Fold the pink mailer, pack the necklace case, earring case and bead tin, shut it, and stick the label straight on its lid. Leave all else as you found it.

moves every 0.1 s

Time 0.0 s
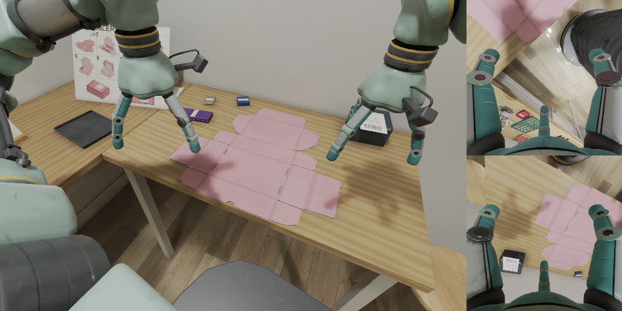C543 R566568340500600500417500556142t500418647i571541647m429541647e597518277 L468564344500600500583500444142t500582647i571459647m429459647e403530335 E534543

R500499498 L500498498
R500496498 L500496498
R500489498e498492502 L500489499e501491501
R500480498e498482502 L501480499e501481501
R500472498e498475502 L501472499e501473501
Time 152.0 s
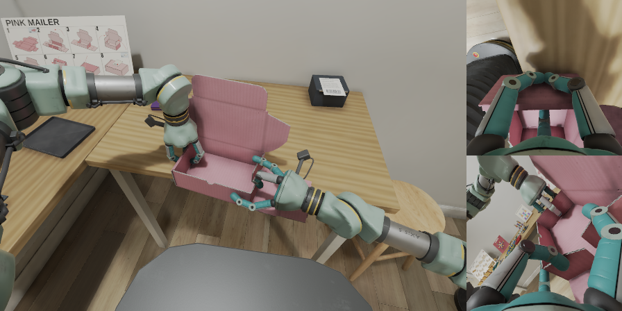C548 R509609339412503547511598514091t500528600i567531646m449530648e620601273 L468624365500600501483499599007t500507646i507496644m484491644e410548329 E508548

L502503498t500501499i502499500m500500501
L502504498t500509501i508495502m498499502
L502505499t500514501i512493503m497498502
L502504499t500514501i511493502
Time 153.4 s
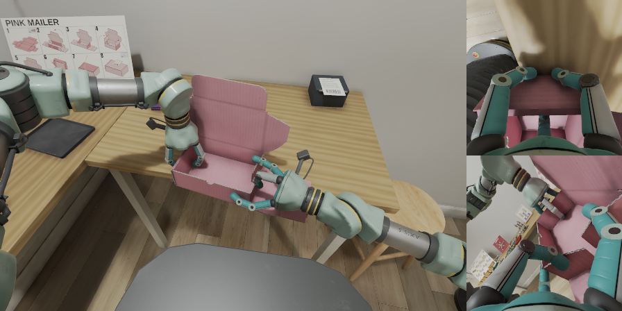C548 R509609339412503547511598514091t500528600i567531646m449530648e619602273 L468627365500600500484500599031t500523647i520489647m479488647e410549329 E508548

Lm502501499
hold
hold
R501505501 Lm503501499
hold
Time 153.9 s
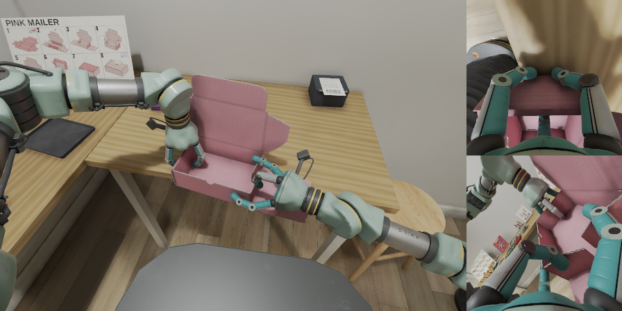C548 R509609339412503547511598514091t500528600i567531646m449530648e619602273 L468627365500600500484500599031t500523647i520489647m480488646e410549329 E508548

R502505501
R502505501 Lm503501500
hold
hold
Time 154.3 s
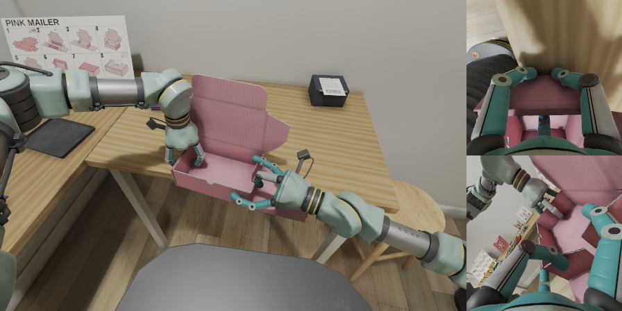C548 R509609340412503547511598514091t500528600i567531646m448530648e619601273 L468627365500600500484500599030t500523647i520489647m481489647e410549329 E508548

Lm502501499
Rt500499499i495508501m493504500
Ri493511501m491505499
Ri494511502m490506499
Ri497513501m491507498
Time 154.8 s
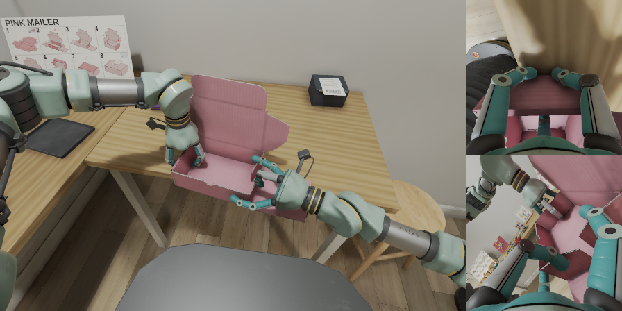C548 R510609340412503548511598514094t500527599i564529647m441534648e619601273 L468627365500600500484500599030t500523647i520489647m481489646e410549329 E508548

Rt500501501i500515499m493506499
Ri502516496m499503500 Lm501500500
Ri502516495m504498501
Rt500499498i499515495m506496501 Lm501500500
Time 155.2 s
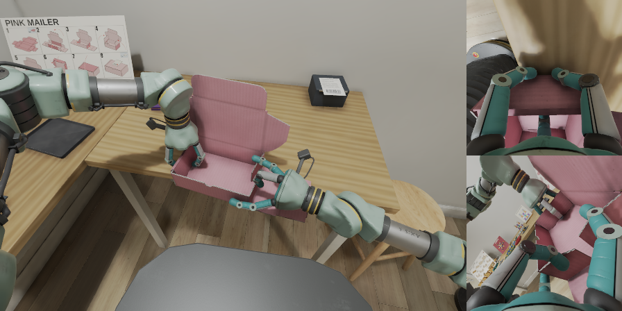C548 R510609340412503548511598514101t500528600i564529648m434540647e619601273 L468627365500600500484500599030t500523647i520489647m481489647e410549329 E508548

Rt500499497i500515495m505496501 Lm500500499
Ri503516495
Ri506518496m503497501
Ri503516498m505496501 Lm501501500
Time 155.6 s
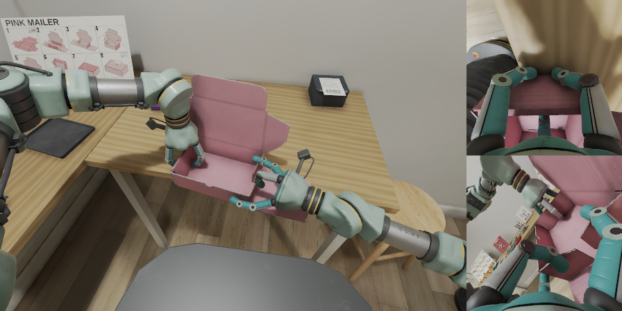C548 R509609340412503548511598514096t500527597i564530645m439536648e619601273 L468627365500600500484500599031t500523647i520489647m480488646e410549329 E508548

Ri500515500m506495502
Rt500500501i497513501 Lm502501500
Rm505497502
Rt500500502i498514500m505500501
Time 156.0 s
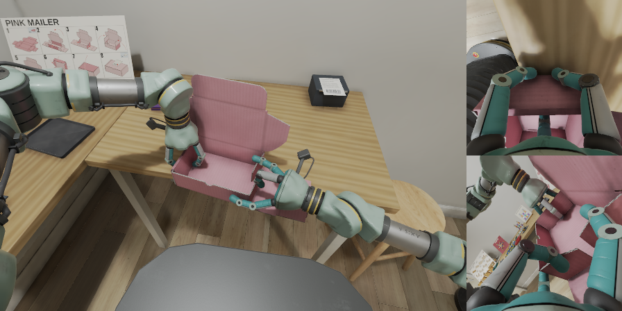C548 R509609340412503548511598514094t500527598i565530647m441533649e619601273 L468627365500600500484500599031t500523647i520489647m480489647e410549329 E508548

hold
hold
hold
Lm502501499
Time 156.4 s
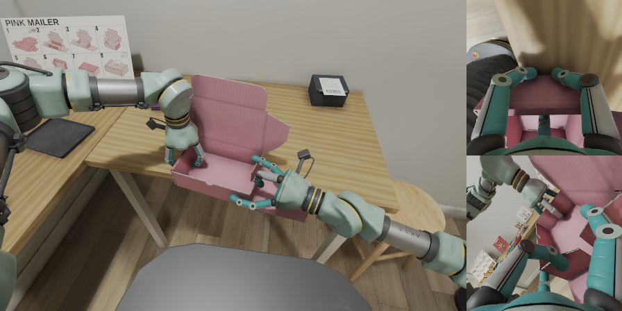C548 R510609340412503548511598514094t500527599i565530648m442534649e619601273 L468627365500600500484500599030t500523647i520489647m480489647e410549329 E508548

hold
hold
hold
L500487500500499500500t500498500i497501500m501500500
L501478500t500495500i495502500m500499500
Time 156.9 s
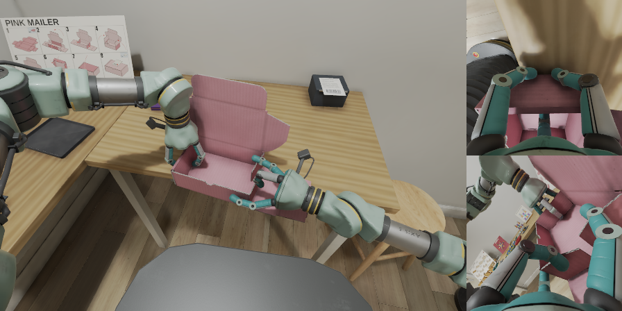C548 R510609340412503548511598514094t500527599i565530648m442534649e619601273 L468625365500600500483500599029t500522647i519489647m480488647e410549329 E508548

L501477500500499500500t500495500i495503500
Lt500495500i495503500
Lt500495500i495503500
Lt500495500i495503500m501501500
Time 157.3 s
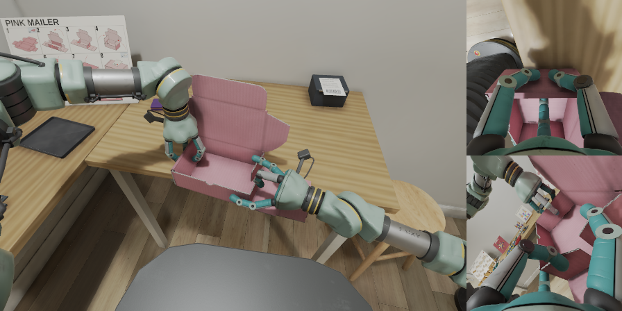C548 R510609340412503548511598514094t500527599i565530648m443534649e619601273 L468621365500600500482500598022t500516647i514492647m479487647e410546329 E508548

Lt500494500i499500500
Lt500494499i500499499
Lt500493499
Lt500492499
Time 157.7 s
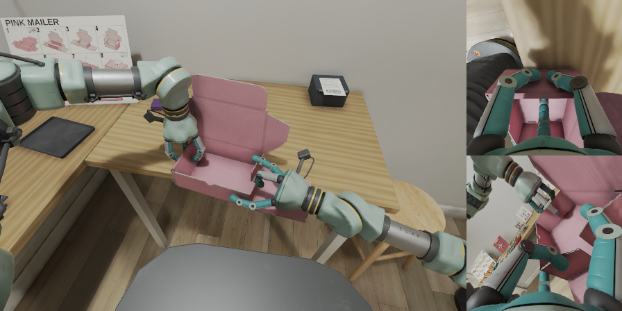C548 R510609340412503548511598514094t500527599i565530648m443534649e620601273 L468621365500600500482500598020t500513648i513492647m478487647e410546329 E508548

Lt500492499
Lt500496498i499501500m503503499
L501503498t500492495i493505497m509506496
L501506498t500487492i487508493m515510493
